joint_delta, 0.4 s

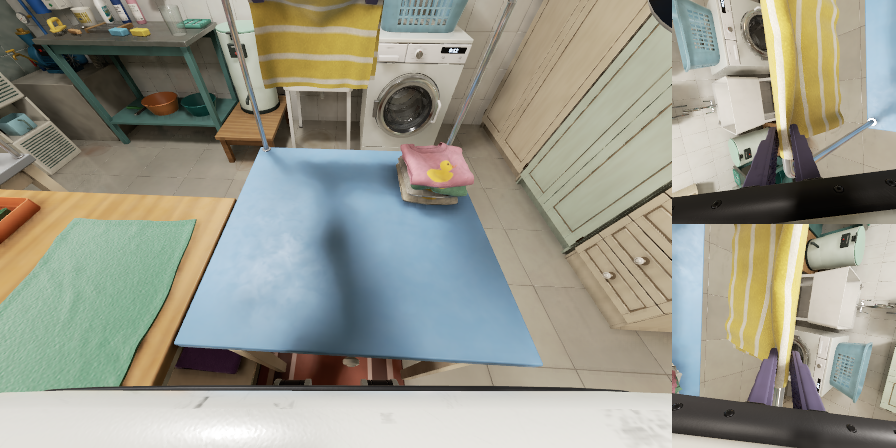R joints 119 1 -102 37 -91 65 -50, 761 -70 1168, 76 3 -65, 65 -5 76, 19. L joints 117 15 -94 43 -93 64 -62, 771 156 1169, 76 -10 -64, -65 0 -76, 19. Torso joints 267. Base. Head 0 52. Camera 146 0 1228, 61 0 -79, 0 -100 0

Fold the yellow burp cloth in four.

R501503499506497496506497 L499497501494500498500498 B500500500
